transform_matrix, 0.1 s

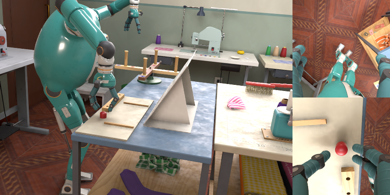R 217 -725 875, -1 0 -100, -95 30 1, 40, tips 0 -29 146, 12 28 146, -12 28 147. L 353 328 1076, 0 1 -100, 59 -81 -1, 126, tips 0 75 145, 12 -74 147, -12 -74 147. Base. Camera 280 -1950 1325, 9 95 -31, 100 -7 7
right matrix: -0.298 -0.955 -0.014 0.217 -0.955 0.298 -0.001 -0.725 0.005 0.013 -1.000 0.875; gripper: 0.040; thumb: 0.000 -0.029 0.146; index: 0.012 0.028 0.146; middle: -0.012 0.028 0.147
left matrix: 0.809 0.588 -0.002 0.353 0.588 -0.809 0.006 0.328 0.002 -0.006 -1.000 1.076; gripper: 0.126; thumb: 0.000 0.075 0.145; index: 0.012 -0.074 0.147; middle: -0.012 -0.074 0.147
base: 0.000 0.000 0.000

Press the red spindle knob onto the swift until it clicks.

right matrix: -0.297 -0.955 -0.013 0.218 -0.955 0.297 -0.001 -0.724 0.005 0.012 -1.000 0.857; gripper: 0.023; thumb: 0.000 -0.022 0.146; index: 0.012 0.022 0.146; middle: -0.012 0.022 0.147
